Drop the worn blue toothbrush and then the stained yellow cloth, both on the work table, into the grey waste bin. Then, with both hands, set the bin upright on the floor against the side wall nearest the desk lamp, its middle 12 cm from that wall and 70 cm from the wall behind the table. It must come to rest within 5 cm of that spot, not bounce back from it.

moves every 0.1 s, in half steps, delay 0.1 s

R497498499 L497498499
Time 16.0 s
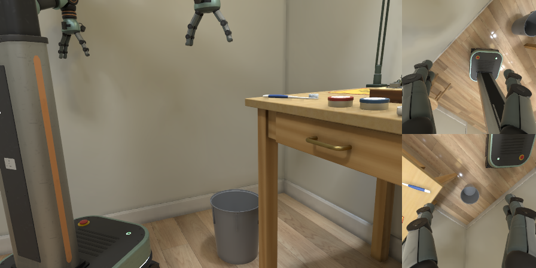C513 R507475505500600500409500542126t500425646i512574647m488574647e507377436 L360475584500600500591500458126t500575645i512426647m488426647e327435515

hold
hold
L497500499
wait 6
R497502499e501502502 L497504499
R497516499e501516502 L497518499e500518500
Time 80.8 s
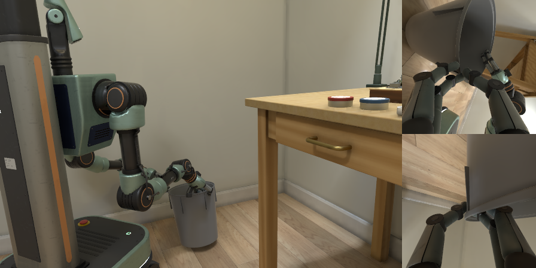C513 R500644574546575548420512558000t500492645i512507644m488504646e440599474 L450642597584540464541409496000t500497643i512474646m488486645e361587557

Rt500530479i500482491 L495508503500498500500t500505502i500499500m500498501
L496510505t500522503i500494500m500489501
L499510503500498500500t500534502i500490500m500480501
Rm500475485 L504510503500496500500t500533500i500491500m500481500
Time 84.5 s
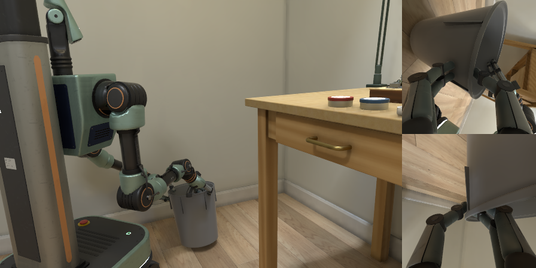C513 R500644574546575548420512558000t500493644i512508644m488505646e440599474 L455651599585542469544410499030t500512646i512466646m488465647e367578567

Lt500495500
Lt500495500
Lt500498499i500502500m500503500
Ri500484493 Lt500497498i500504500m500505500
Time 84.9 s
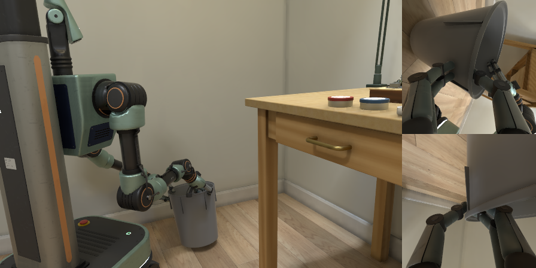C513 R500644574546575548420512558000t500493644i512508644m488505646e440599474 L455651599585542469544410499024t500507646i512466646m488465647e367578567

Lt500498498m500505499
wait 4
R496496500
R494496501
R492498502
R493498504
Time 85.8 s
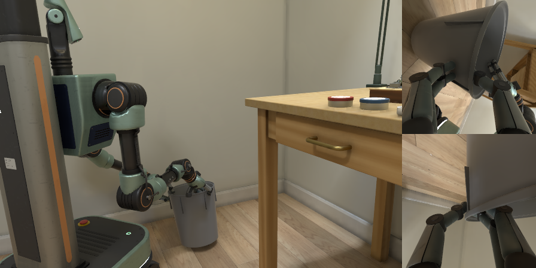C513 R500644574546574548420512558000t500492644i512508645m488504646e440599474 L455651599585542469544410499021t500505644i512467646m488467646e367578567

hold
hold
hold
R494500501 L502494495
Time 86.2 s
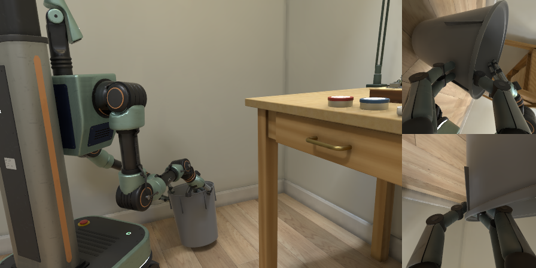C513 R500644574546574548420512558000t500492645i512508644m488504646e439599474 L454651600585542469544410499021t500505644i512467646m488467646e367578567

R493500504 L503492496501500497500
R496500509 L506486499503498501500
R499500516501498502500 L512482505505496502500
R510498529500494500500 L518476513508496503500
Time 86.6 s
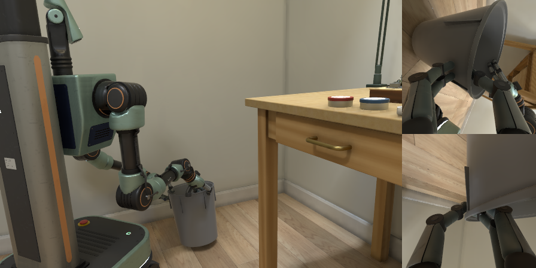C513 R500644575546574548420512558000t500492645i512507645m488504646e439599475 L454650600585544470545411498022t500505643i512466647m488466646e366580565

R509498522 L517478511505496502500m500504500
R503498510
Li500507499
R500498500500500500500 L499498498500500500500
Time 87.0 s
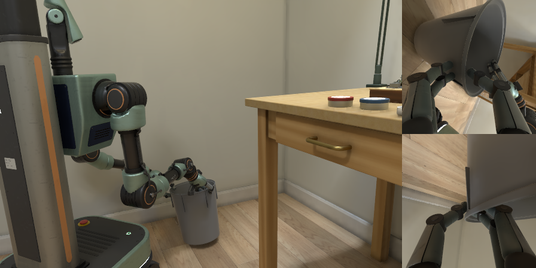C513 R502644579545575549418512556000t500492645i512508645m488504646e442599478 L456648603584547474548412496023t500505643i512463647m488466646e366582562

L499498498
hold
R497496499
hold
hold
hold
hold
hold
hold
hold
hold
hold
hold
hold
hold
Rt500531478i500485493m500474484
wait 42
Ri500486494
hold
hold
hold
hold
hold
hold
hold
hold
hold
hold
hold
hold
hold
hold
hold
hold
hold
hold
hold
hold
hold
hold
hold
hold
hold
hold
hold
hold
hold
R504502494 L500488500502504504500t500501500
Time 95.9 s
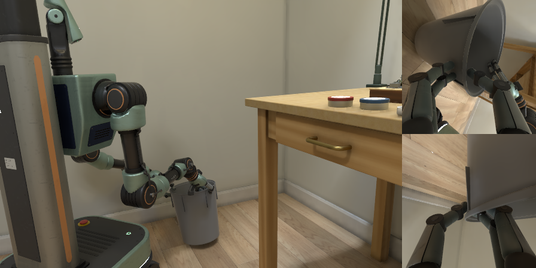C513 R502644579545575549418513556000t500493644i512508645m488504646e442599478 L456648603584548474548412495020t500505643i512466646m488469646e366582562

R511508486 L500480500502508508500t500507501i500505500m500502500
R516516478 L498478501504510512500t500517502i500505500m500502500
R520520474 L498480501504512516500t500522502m500503501
R519522472 L501480502506514520500t500517501m500502500
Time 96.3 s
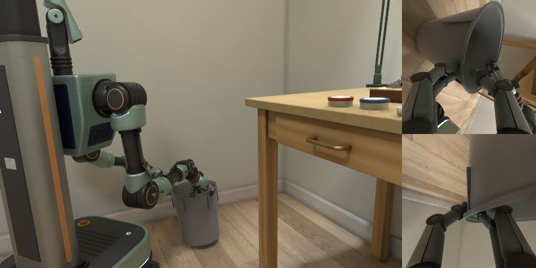C513 R504646577545575549418512556000t500493644i512509645m488504646e444599476 L456645603580552471552415491025t500512645i512470646m488470646e367582561

R519520477 L505480504506516521500
R515516481 L505482504506518524500t500504500
R507510487 L504482507507518526500
R496504497 L503478510507516528500
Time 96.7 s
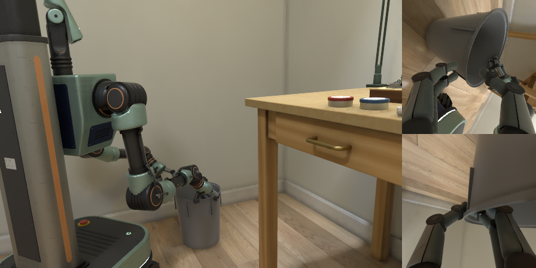C513 R508651571545575549418512556000t500493644i512509645m488504646e448598471 L456642604567566465564425481040t500528646i512472646m488472646e372576565

R484500508499498498500 L499476512507514528500
R474498515499496498500 L492468515508514529500
R467498519501494497500 L487460518511514530500
R460498523502494499500 L483452520511512530500
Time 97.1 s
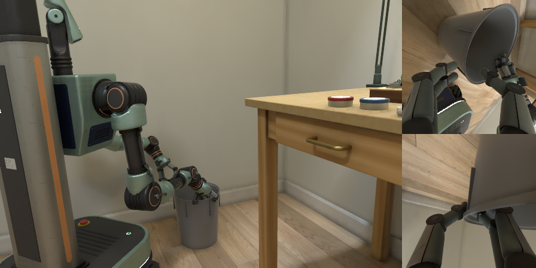C513 R505652573544575549418512555000t500493644i512510645m488503646e446598472 L456637606547580462575442470040t500529646i512472646m488472646e379565571

R456498525500494500500 L477448521510512529500
R459498525499494498500 L476448519511512526500
R463498524499494498500 L476450519510512524500
R469498518499494498500 L479456515508512520500
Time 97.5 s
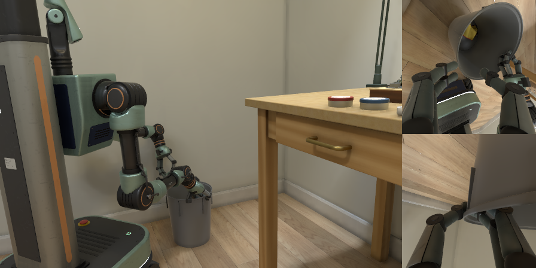C513 R497652578542575552415512552000t500493644i512510645m488503646e439599476 L451627611525591466582462458040t500529646i512472646m488472646e383558574

R473498514 L480460513507512519500
R480498510500496500500t500531477i500483493m500476485 L484470508507510514500
R486498507 L488476506505508511500
R493498504 L492486502
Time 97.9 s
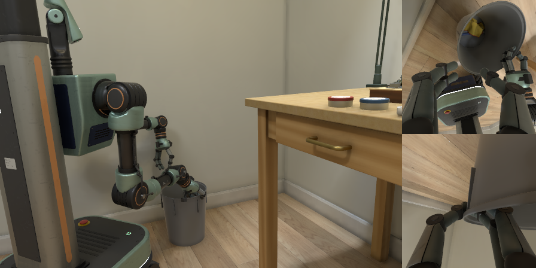C513 R491652581540575553414512549000t500493644i512510645m488503646e434598479 L447620615510595471583476449040t500529646i512472646m488472646e386552575

L496494500501502502500
hold
hold
hold
R500496500 L499500498
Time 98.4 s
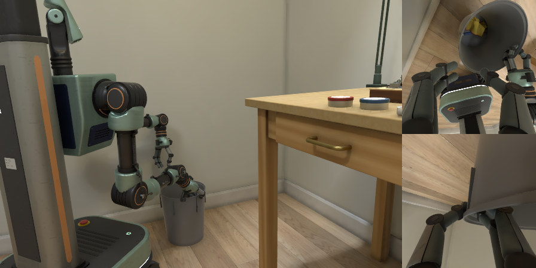C513 R490652582540575553413512548000t500493644i512510645m488503646e434598479 L446618615507596472582479447040t500529646i512472646m488472646e387550576

Re497508499 L499506498e501504502
R500496500501500497500e496516500 L499512498e501512502
Re496522500 L499516498e501520502
Re496526500 L499520498e501522502
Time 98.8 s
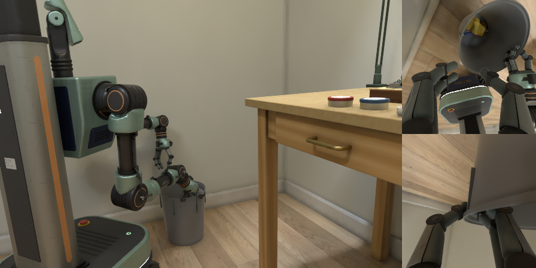C513 R490652582540575553413512548000t500493644i512510645m488503646e433600479 L446621615507596471582479447040t500529646i512472646m488472646e387552576

Re496530500 L497526499e499528503
Re496532502 L497530499e499532503
Re495536503 L497534499e501534502
Re496540505 L499538498e501536502
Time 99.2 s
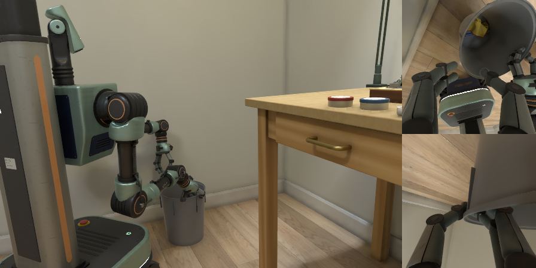C513 R490652582540575553413512548000t500493644i512510645m488503646e432606479 L446627615507596471582479447040t500529646i512472646m488472646e387558576

Re496540505 L499538498e501538502
Re496540506 L499540498e501538502
Re497540508 L499540498e499536503
Re497540508 L497540499e499538503
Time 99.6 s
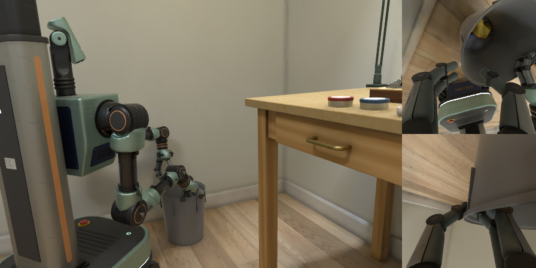C513 R490652582540575553413512548000t500493644i512510645m488503646e432615480 L446637615507596472582479447040t500529646i512472646m488472646e387566576

Re496538509 L497538499e499536503
Re497538511 L497536499e501538502
Re497538513 L499530498e500538500
Re499536512 L499530498e500538500
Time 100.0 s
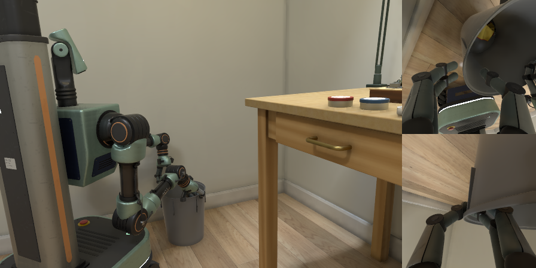C513 R490652582540575553413512548000t500493644i512510645m488503646e431623482 L446645615507596472582479447040t500529646i512472646m488472646e387575576

R500498500e498530510 L499526498e500530500
Re499522507 L499520498e500522500
Re498516505 L499514498e501514502
L497508499e502510504
